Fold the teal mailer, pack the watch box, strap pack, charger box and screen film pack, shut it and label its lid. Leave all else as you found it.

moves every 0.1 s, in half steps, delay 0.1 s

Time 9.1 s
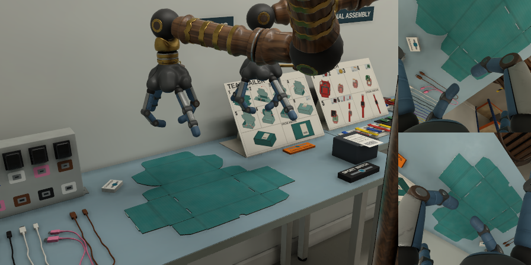C520 R546589537501600498414500448039t500471663i646500658m500529662r354500657e646495538 L478589512500600501586500551040t500530663i646500658m500471663r354500657e563530452

L498498503505508498500e487508499
L495498504505508498500
L494498506505510498500e483510497
L495498509507512499500e483512497
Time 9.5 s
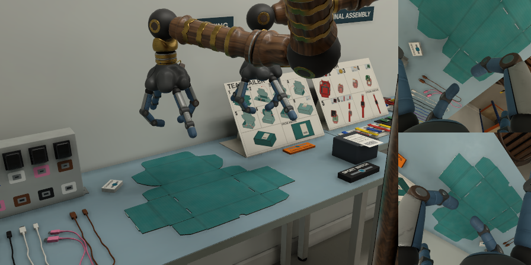C520 R546589537501600498414500448039t500471663i646500658m500529662r354500657e647495538 L478589514501600503589497546040t500530663i646500658m500471663r354500657e561532451

L495498509508514498500e483512497
L493496508510516499500e481512497
L495496509510516499500e480514496
L495498509511518497500e478514495
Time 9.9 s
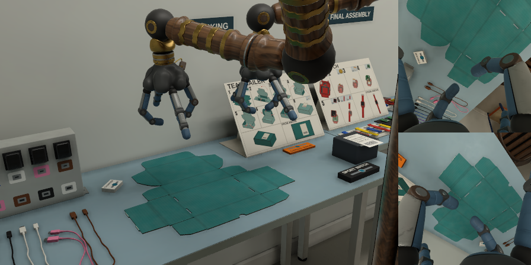C520 R546589537501600498414500448039t500471663i646500658m500529662r354500657e647495538 L477589516502600508593495537040t500530663i646500658m500471663r354500657e559534450

L496496511513522498500e476516494
L496494511513524498500e476516494
L497496510513524498500e474518493
L498496512514524499500e474518490
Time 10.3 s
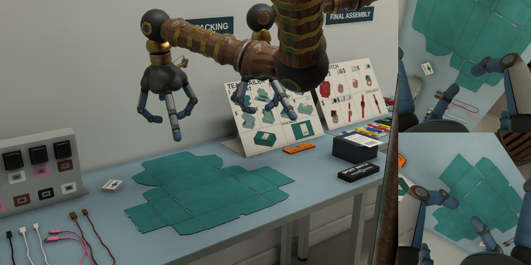C520 R546589537501600498414500448039t500471663i646500658m500529662r354500658e647495538 L476588519506599516597491521040t500530663i646500658m500471663r354500657e555538447

L500496512514528499500e475520488
L503494511516530500500e473520487
L504494509516532500500e471522486
L506492510517534498500e469520485
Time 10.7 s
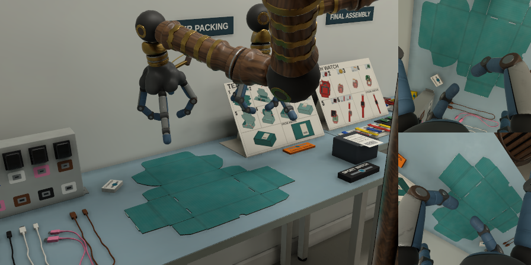C520 R546589537501600498414500448039t500471663i646500658m500529662r354500657e647495538 L477587523511596525599490496040t500530663i646500658m500471663r354500657e549544443

L507494508519534499500e470522483
L510494506519536499500e469522481
L513492505521540500500e468524480
L512490502520540502500e466522479
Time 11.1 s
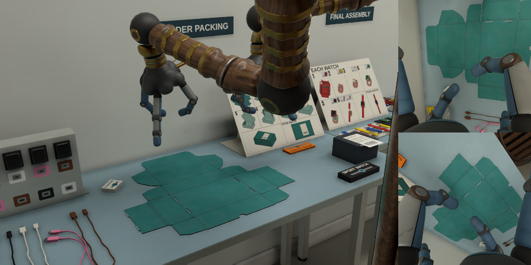C520 R546589537501600498414500448039t500471663i646500658m500529662r354500657e647495538 L479586526519592533594493468040t500530663i646500658m500471663r354500657e543550438

L514490499521540503500e465522476
L514488499524542502500e463522475
L511486497524542502500e459522475
L507482495525542505500e456520476
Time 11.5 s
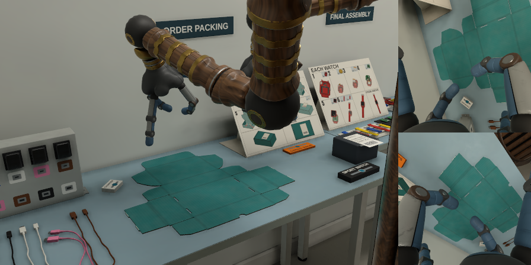C520 R546589537501600498414500448039t500471663i646500658m500529662r354500658e647495538 L482584527527588540582501442040t500530663i646500658m500471663r354500657e538554433

L501478494525538505500e456518476
L494476494524532506500e457516478
L489474496521524507500e458512481
L484474496519518506500e460508485
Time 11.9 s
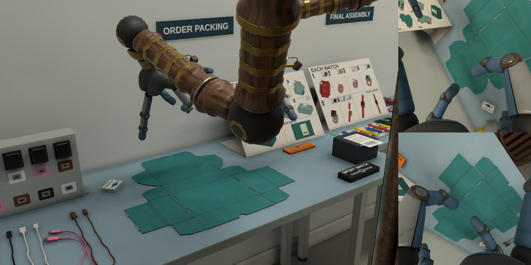C520 R546589537501600498414500448039t500471663i646500658m500529662r354500658e647495538 L483579527535582545562517423040t500530663i646500658m500471663r354500657e529559427

L481474497517516507500e461506488
L480478496515514506500e461506488
L480478496515512506500e464504487
L481478494515512506500e467504486
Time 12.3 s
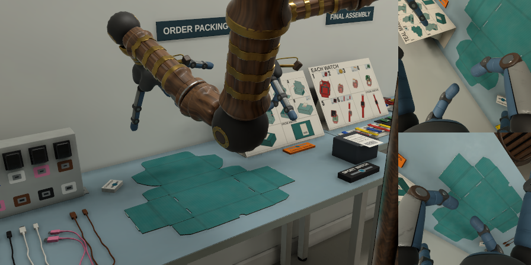C520 R546589537501600498414500448039t500471663i646500658m500529662r354500658e647495538 L480574527536578551550530418040t500530663i646500658m500471663r354500657e521561422

L483478493514512508500e466506483
L487480490514512508500e467506482
L490480490513512505500e470504483
L490482490513512505500e470504483
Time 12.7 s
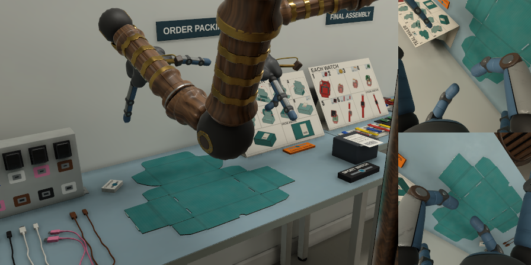C520 R546589537501600498414500448039t500471663i646500658m500529662r354500657e647495538 L476569526537575555539542418040t500530663i646500658m500471663r354500657e512563417

L492482489512512507500e470502483
L494482490512512507500e472502484
L496480491511512509500e472500484
L499480490511514509500e471500486
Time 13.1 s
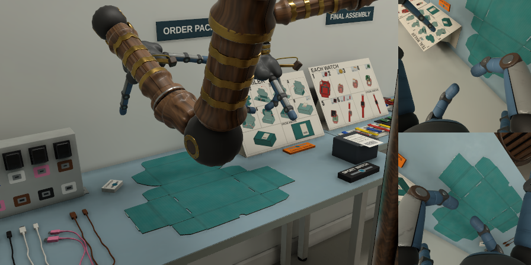C520 R546589537501600498414500448039t500471663i646500658m500529662r354500657e647495538 L475565525538572558530550419040t500530663i646500658m500471663r354500657e508564413

L499478490510514508500e472498489
L497480489509512509500e472498489
L497478489509512509500e472498489
L500482488509514509500e472498489
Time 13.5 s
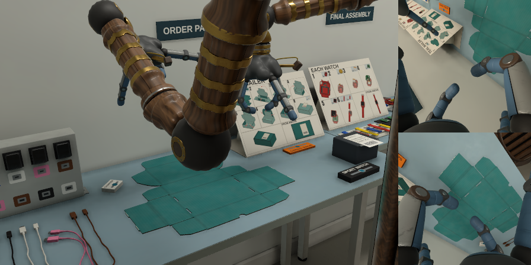C520 R546589537501600498414500448039t500471663i646500658m500529662r354500657e647495538 L474561523538571559516558420040t500530663i646500658m500471663r354500657e501564409

L500482488508514511500e472496489
L501484487508514511500e470496488
L502486485508514511500e471496486
L503490483506514510500e474496485
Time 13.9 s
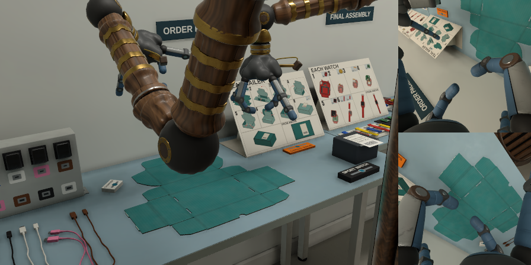C520 R546589537501600498414500448039t500471663i646500658m500529662r354500658e647495538 L475558521539571559505563422040t500530663i646500658m500471663r354500657e497564406

L505492482504514509500e474496485
L505494482504514509500e472496484
L505494482504514509500e473496483
L503496481504514509500e473496483
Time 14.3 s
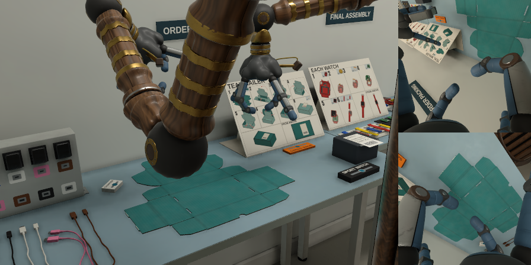C520 R546589537501600498414500448039t500471663i646500658m500529662r354500657e647495538 L475556518539571558491566425040t500530663i646500658m500471663r354500657e492564402

L503498479503514511500e473496483
L501498478502514513500e470494483
L498498478501514514500e468492484
L495502476499514513500e468490484
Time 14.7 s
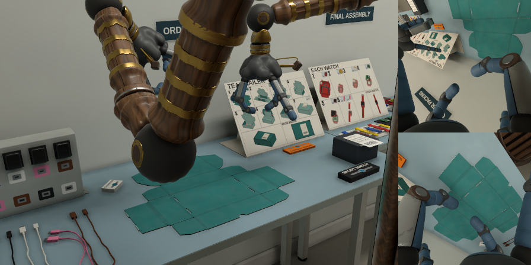C520 R546589537501600498414500448039t500471663i646500658m500529662r354500658e647495538 L476556513538574555476566429040t500530663i646500658m500471663r354500657e485563396

L493504476498514515500e466488483
L490504474497514517500e464488482
L487506470497512519500e462488481
L485508469495512518500e463486480
